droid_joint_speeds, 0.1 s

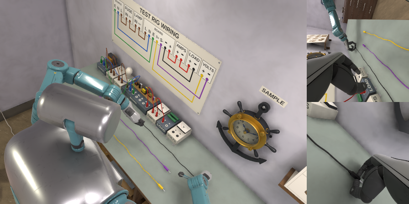R joints 61 50 -80 97 27 -51 66, 556 -257 -5, 6 0 -100, 100 1 6, 3, tips 17 33 106, 18 58 107, 7 43 74. L joints 79 62 -87 124 63 -36 -32, 475 156 136, 56 0 -83, 0 100 0, 16, tips 15 -25 124, 15 -69 125, 7 -44 74. Torso joints 297. Base. Camera -79 -393 1136, 52 44 -73, 75 -65 13

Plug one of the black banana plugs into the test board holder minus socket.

[0.00, -0.01, 0.00, -0.02, 0.01, 0.01, -0.01, 1.00, 0.000, 0.000, 0.000, 0.008, -0.012, 0.001, 0.000, 0.000, 0.000, 0.00, -0.01, 0.00, -0.02, 0.01, 0.00, -0.01, 0.83, 0.000, 0.000, 0.000, 0.000, 0.000, 0.000, 0.000, 0.000, 0.000, 0.000, 0.000, 0.000, 0.00]
